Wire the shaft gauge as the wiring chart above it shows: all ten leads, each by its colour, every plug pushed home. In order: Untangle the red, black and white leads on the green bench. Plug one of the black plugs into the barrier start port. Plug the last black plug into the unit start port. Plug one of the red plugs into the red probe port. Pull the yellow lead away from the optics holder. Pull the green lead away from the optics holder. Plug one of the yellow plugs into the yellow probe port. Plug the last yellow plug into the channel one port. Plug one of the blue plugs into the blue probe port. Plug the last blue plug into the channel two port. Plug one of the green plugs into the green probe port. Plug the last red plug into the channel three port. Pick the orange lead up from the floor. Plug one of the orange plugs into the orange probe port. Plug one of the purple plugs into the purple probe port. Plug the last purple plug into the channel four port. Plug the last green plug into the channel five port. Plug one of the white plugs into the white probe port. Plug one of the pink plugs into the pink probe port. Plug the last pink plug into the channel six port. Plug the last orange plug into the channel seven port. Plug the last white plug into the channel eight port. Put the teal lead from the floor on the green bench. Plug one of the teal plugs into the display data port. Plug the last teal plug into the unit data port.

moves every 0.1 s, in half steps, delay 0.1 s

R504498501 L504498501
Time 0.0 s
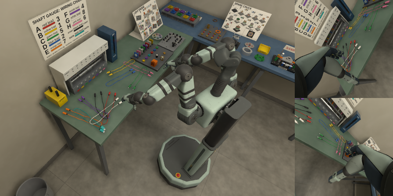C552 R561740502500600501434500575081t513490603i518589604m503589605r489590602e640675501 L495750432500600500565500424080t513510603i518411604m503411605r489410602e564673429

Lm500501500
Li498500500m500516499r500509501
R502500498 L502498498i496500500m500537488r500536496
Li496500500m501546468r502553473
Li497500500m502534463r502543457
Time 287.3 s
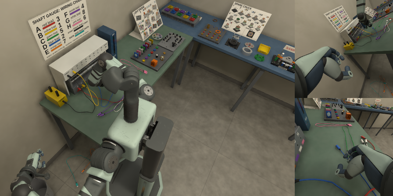C552 R441791512466581548592518535014t514521591i514558592m505537563r491534556e459691465 L392750340512591540535534413013t514479590i514442592m505463562r492466556e447727261

hold
hold
hold
hold
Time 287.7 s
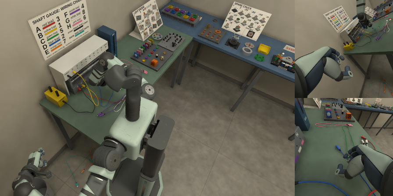C552 R442791512466581548592518535014t514521591i514558592m505537563r491534556e459691465 L393750341512591540535534413013t514479590i514442592m505463562r492466556e448727261

hold
hold
R514504511500506498500
R527508519499514494500
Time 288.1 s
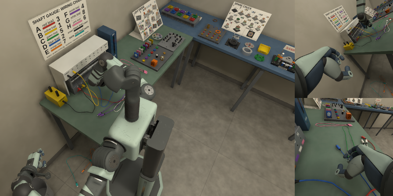C552 R442791512466581548592518535014t514521591i514558592m505537563r491534556e459692465 L392750340512591540535534413013t514479590i514442592m505463562r492466556e448727261

R541512532498522491500
R547514540498528489500
R547514540498532487500
R539512532496532487500
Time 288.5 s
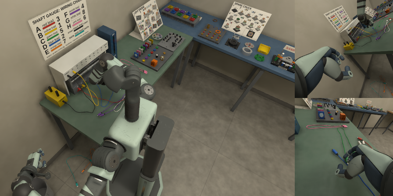C552 R450794519480583552598512519014t514521591i514558592m505537563r491534556e459698469 L392750340512591540535534413013t514479590i514442592m505463562r492466556e447727261

R528508524496532487500
R517506516496532489500
R509512514496526491500
R509520516495520493500
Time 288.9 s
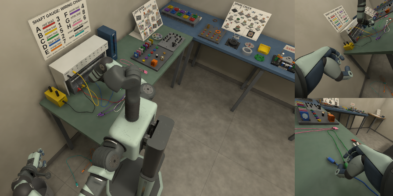C552 R455796524499586552600503496014t514521591i514558592m505537563r491534556e457707469 L392750340512591540535534413013t514479590i514442592m505463562r492466556e448727261

R507526518497512495500
R505526517
R504516511
hold
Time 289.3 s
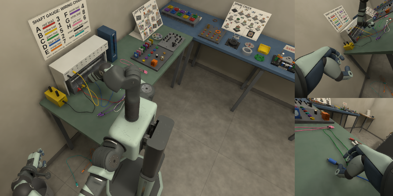C552 R456801527506587550599500488014t514521591i514558592m505537563r491534556e456716469 L392750340512591540535534413013t514479590i514442592m505463562r492466556e448727261

hold
hold
R510510510
R517518520502500500500
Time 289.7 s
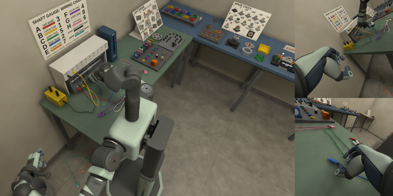C552 R456802528505586550599500489014t514521591i514558592m505537563r491534556e457717469 L392750340512591540535534413013t514479590i514442592m505463562r492466556e448727261

R518526522
R515526519
R510528512
R505524507
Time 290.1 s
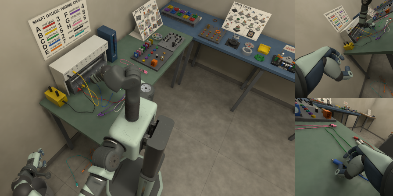C552 R459808532506586550599500488014t514521591i514558592m505537563r491534556e458723471 L392750340512591540535534413013t514479590i514442592m505463562r492466556e448727261

R504520503
R504514503
R504508503
hold
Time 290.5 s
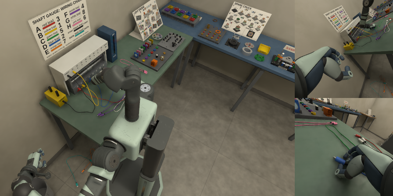C552 R459811532506586551599500488013t514521590i514558591m505537563r491534556e458726470 L392750340512591540535534413013t514479590i514442592m505463562r492466556e448727261

hold
hold
Rt500503500i500497500
R502500500t500505500i500495500
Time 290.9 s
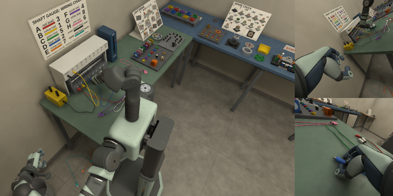C552 R459811532506586551599500488013t514521590i514557591m505537563r491534556e458727470 L392750340512591540535534413013t514479590i514442592m505463562r492466556e448727261

hold
Ri501495500
Ri501495500
Rt500502500i501495500
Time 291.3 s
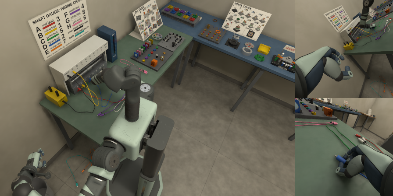C552 R459811532506586551599500489006t515526590i515551592m505537563r491534556e458727470 L392750340512591540535534413013t514479590i514442592m505463562r492466556e448727261

Rt500498500i500499500
R504498499t500502499i500497498m500499499r500500499
R504488501t500507497i501494496m500500497r500500497
R502476500t500508496i501493496
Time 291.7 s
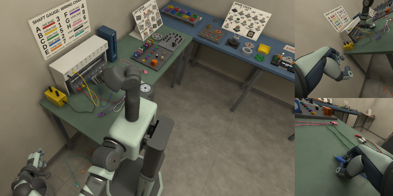C552 R459810532506586551599500489004t515526590i515549591m505537561r491534554e458726470 L392750340512591540535534413013t514479590i514442592m505463562r492466556e448727261

R502462500t500504498i500497498m500500497r500500498
R504458501i501496499m500500497r500500498
R504470501r500500498
Rt501504499m500500497r500500498
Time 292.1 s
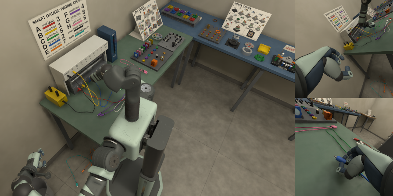C552 R459803532505586551599500489004t514526590i516549591m505537558r491534552e458720471 L392750340512591540535534413013t514479590i514442592m505463562r492466556e448727261

Rr500500498
hold
Rm500500498r500501498
R501488496500496502500t501506498i501495498m500500498r500501498
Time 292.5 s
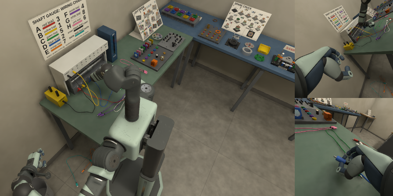C552 R459803532506586551599500489004t515526590i516549591m505537556r491534550e458718471 L392750340512591540535534413013t514479590i514442592m505463562r492466556e448727261

R494468491501490506500i501494497m500500498
R485446485502482513500t501507497i501493497m500501498r500501499
R476430477501474516500t501508497i500492496r500501499
R469426470498470520500t502510496i501491495
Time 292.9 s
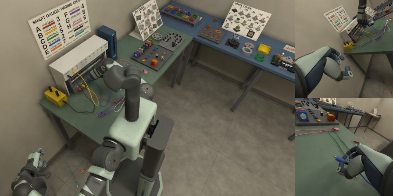C552 R456795530496586551600506498003t515527590i516548591m505538553r491536548e459708472 L392750340512591540535534413013t514479590i514442592m505463562r492466556e448727261

R462434464496468522500t502511495i502490495
R458448463496468522500t502513494i503489494
R454456463496466522500t502514493i502487492
R454460463494466519500t502515492i503486491
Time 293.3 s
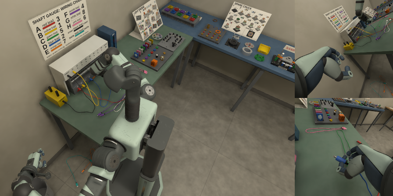C552 R446781521469584544594523524003t515527590i515548591m505538552r491536547e468684472 L392750340512591540535534413013t514479590i514442592m505463562r492466556e447727261

R454462463492466521500t502515493e531446490
R456462465490468520500t502513494i503488493e534452492
R456460465490468520500t501509497i502492496
R454462463488466518500t501507497i501493496
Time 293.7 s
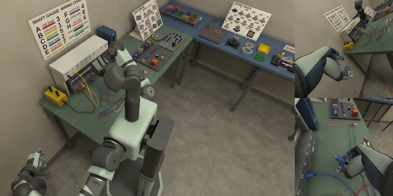C552 R437774514450581531584536541003t515528590i515548591m505538552r491536547e474676471 L392750340512591540535534413013t514479590i514442592m505463562r492466556e447726261

R454462465486466518500i501493497
R454462466486466518500t501507497
R456462467486466518500
R457462467485466515500
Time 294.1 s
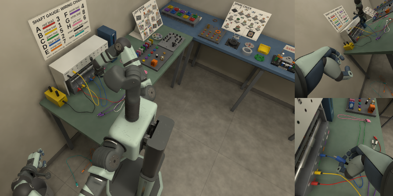C552 R426766505435576510567550556003t515527590i515548592m505538552r491536547e482669472 L392750340512591540535534413013t514479590i514442592m505463562r492466556e447727261

R461464472483466515500
R463466479483468515500
R466468485484472511500
R462474497488476508500
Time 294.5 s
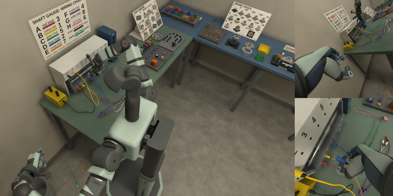C552 R418759499428568485547562563003t515527590i515548592m505538552r491536547e490667475 L392750340512591540535534413013t514479590i514442592m505463562r492466556e447727261

R457484510493484507500
R458494518495492503500
R465498522
R477500516
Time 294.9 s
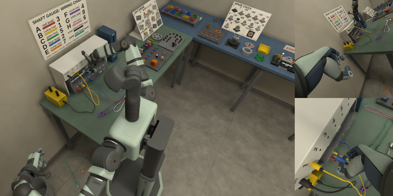C552 R408756501429565475539567563003t515527590i515548592m505538552r491536547e488670476 L392750340512591540535534413013t514479590i514442592m505463562r492466556e447726261

R490498508
hold
hold
hold
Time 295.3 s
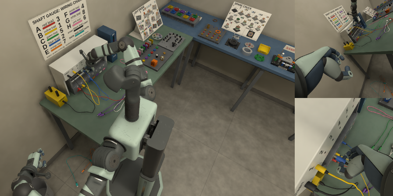C552 R406756502428565475539567563003t515527590i515548592m505538552r491536547e486671476 L392750340512591540535534413013t514479590i514442592m505463562r492466556e448727261

hold
hold
hold
hold
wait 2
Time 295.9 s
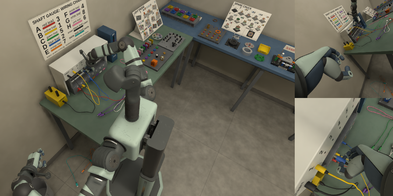C552 R406756502428565475539567563003t515527590i515548592m505538552r491536547e486671476 L392750340512591540535534413013t514479590i514442592m505463562r492466556e447727261

hold
hold
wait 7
Rt501506498i502492495
hold
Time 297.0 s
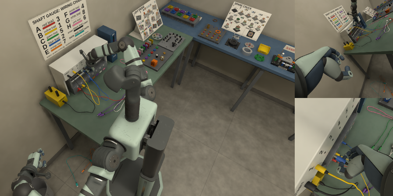C552 R406756502428565475539567563003t515527590i515548592m505538552r491536547e486671476 L392750340512591540535534413013t514479590i514442592m505463562r492466556e447727261

hold
R491500506497498495500
R473498515492494488500
R468498516492494488500
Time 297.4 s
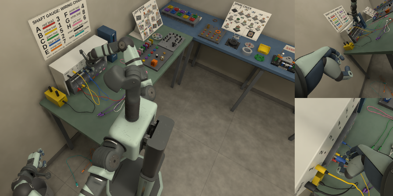C552 R405756503430566473539567563004t515527590i516548592m505538552r491536547e483672475 L393750340512591540535534413013t514479590i514442592m505463562r492466556e447727261

R477498512t501507497
R488498508t502508497
R495496507t501507497
R497498504
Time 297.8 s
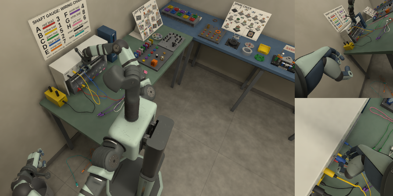C552 R400756505434569470541567562003t515527590i516548592m505538552r491536547e479675474 L392750340512591540535534413013t514479590i514442592m505463562r492466556e448727261

Rt502508497
Rt502510496i501490495
R500498502t502511495i501489494
Rt502513494i502488492
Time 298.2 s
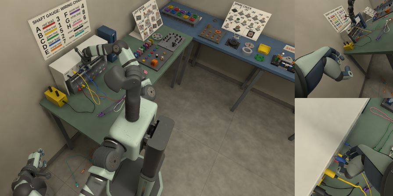C552 R399756505434568470541567562003t515527590i516548592m505538552r491536547e478675474 L392750340512591540535534413013t514479590i514442592m505463562r492466556e447726261

Rt503514493i502486491
R498496502t503516492i501484489
R495496503t503517491
R491496506
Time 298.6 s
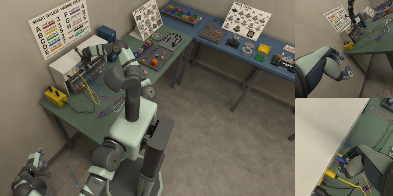C552 R399755505433568470541567562003t514528590i515548591m505538552r491536547e478675474 L392750340512591540535534413013t514479590i514442592m505463562r492466556e447727261

R488496508
R486496508
R484494507
R484494507
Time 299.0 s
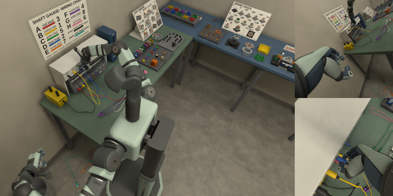C552 R398755506434569470542567562002t513528590i515548591m505538552r491536547e476677474 L393750340512591540535534413013t514479590i514442592m505463562r492466556e447726261

hold
hold
hold
R493494503
